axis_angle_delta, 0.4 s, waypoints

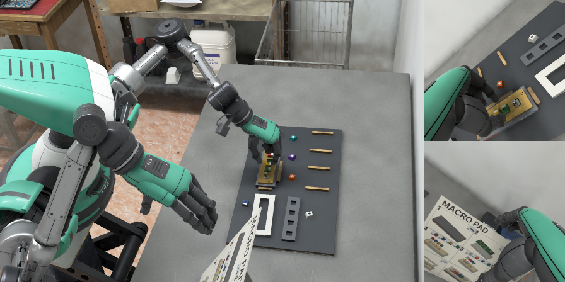R 469 -279 387, 0 0 -100, 100 0 0, 96, tips 15 -12 123, 21 106 124, 4 106 125, -13 107 122, -28 104 102. L 524 210 65, 1 0 -100, -100 -1 -1, 10, tips 14 -29 124, 15 -64 126, 6 -44 74, -10 -40 66, -21 -39 59. Base. Camera 743 -859 1077, -25 72 -65, 97 24 -10

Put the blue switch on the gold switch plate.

right position: 0.0 0.0 0.0; rotation: -0.90 0.22 0.38 0.1
left position: -1.2 -4.0 0.7; rotation: 0.00 0.01 -1.00 31.8; gripper: 1.0; thumb: 0.0 0.0 0.0; index: 0.0 -0.1 0.0; middle: 0.0 0.0 0.0; ring: 0.0 0.0 0.0; little: 0.1 0.0 0.0
base: 0.0 0.0 0.0
